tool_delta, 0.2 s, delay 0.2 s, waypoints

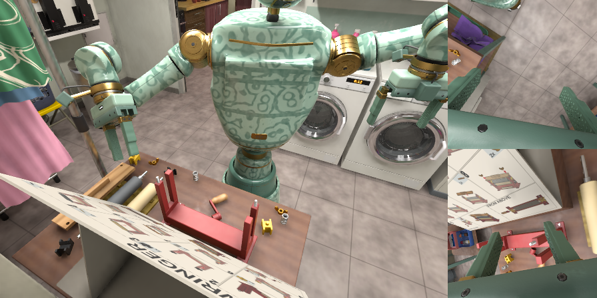R -221 342 395, 27 76 -59, -76 54 36, 58. L 434 308 486, 0 100 0, 99 0 -11, 110. Base. Camera 619, 1 64 77, 100 -1 0

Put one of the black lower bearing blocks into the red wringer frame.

R546603534476494541488 L501501501500500500500
